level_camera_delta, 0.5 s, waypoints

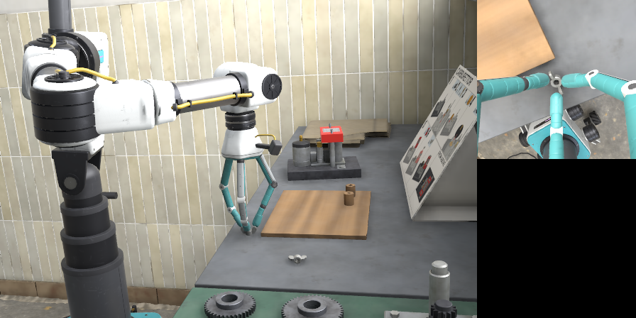R -14 444 1123, 0 100 0, -93 0 -36, 16, tips 0 -16 198, 11 7 198, -12 7 198. Base. Camera 468, -2 26 96, 100 7 0

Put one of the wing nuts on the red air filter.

R500513500499501500508t500499501i503501501m497501501 B500500500
